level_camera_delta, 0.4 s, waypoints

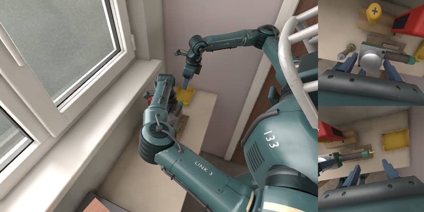R 101 564 716, -17 98 7, 37 0 93, 64. L -1 631 547, 1 100 0, 41 0 91, 76. Base. Camera 817, -5 71 70, 100 7 0

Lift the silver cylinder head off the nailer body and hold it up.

R500500500500500500500 L500501500500500500492 B500500500
